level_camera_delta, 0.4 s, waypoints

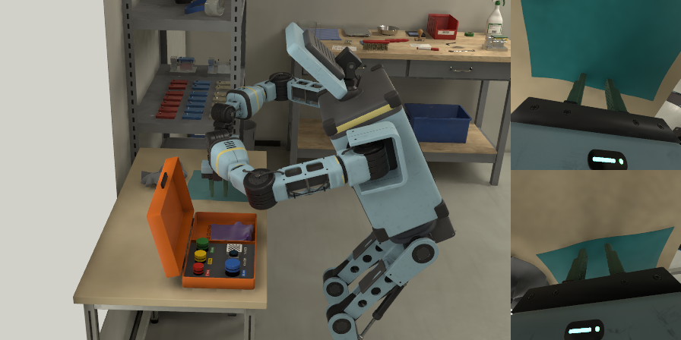R -94 1030 2280, 2 99 -14, 100 -2 -1, 33. L -101 1031 2061, 1 99 13, 100 -1 -1, 35. Base. Camera 1052, 1 41 91, 100 -3 0

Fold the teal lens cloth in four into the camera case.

R500507500500500500500 L500507500500500500500 B500500500
